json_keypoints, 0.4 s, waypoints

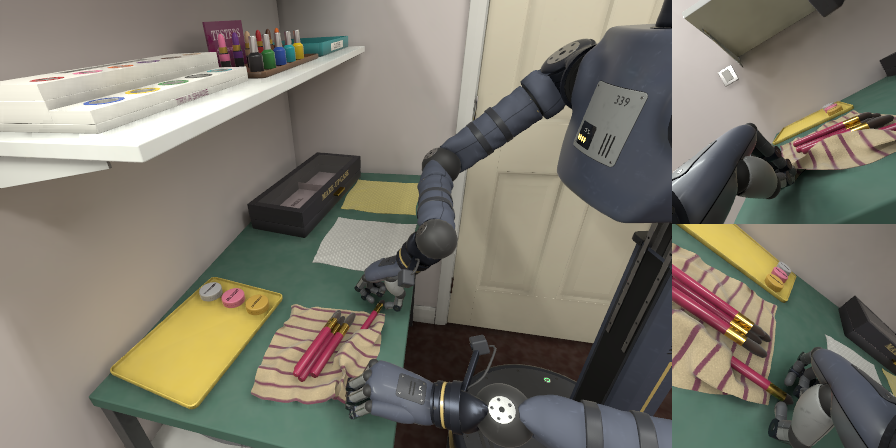R 492 28 466, 0 0 -100, 89 -46 0, 13, tips 17 27 107, 17 66 107, 6 43 74, -10 40 66, -21 39 59. L 538 250 487, 58 -31 -75, -77 11 -63, 0, tips 14 -41 125, 21 -46 124, 4 -48 126, -13 -47 122, -27 -49 109. Base. Camera 524 623 1021, 8 -86 -50, -100 -6 -6
{"right": {"points": [492.2, 28.5, 586.1, 477.9, 35.9, 466.1, 506.8, 21.0, 466.2], "thumb": [17.3, 27.3, 106.7], "index": [17.5, 66.4, 107.3], "middle": [6.5, 43.2, 73.8], "ring": [-10.3, 39.9, 66.3], "little": [-21.0, 39.1, 59.2]}, "left": {"points": [468.6, 287.2, 578.0, 530.7, 251.5, 481.2, 546.0, 249.3, 493.8], "thumb": [14.0, -40.8, 124.8], "index": [21.5, -46.4, 124.3], "middle": [4.0, -48.2, 126.4], "ring": [-12.9, -47.2, 121.6], "little": [-27.1, -49.2, 109.4]}, "base": [0.0, 0.0, 0.000]}

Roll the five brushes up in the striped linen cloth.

{"right": {"points": [492.3, 28.7, 578.7, 477.9, 36.3, 458.7, 507.0, 21.1, 458.7], "thumb": [17.4, 27.0, 106.8], "index": [17.5, 66.5, 107.2], "middle": [6.5, 43.3, 74.3], "ring": [-10.4, 40.0, 66.2], "little": [-20.6, 39.1, 59.1]}, "left": {"points": [468.8, 287.3, 577.7, 530.9, 251.6, 480.9, 546.2, 249.4, 493.6], "thumb": [17.8, -66.4, 113.6], "index": [19.2, -34.4, 118.6], "middle": [4.8, -40.1, 122.0], "little": [-27.1, -49.6, 109.4]}, "base": [0.0, 0.1, 0.000]}
